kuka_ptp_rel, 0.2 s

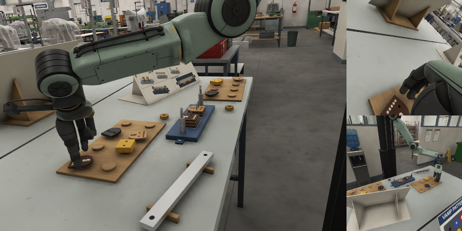R joints -20 32 51 -37 -85 96, 679 89 46, 0 0 -100, 32 -95 0, 63, tips 19 15 149, 31 97 150, 9 98 150, -13 48 79. Torso joints 830. Base. Camera 370 649 368, 10 -92 -38, -99 -7 -7

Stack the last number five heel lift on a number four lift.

PTP_REL {A1 -0.02, A2 0.51, A3 -2.67, A4 -0.14, A5 1.72, A6 1.34}
GRIP(63.5)
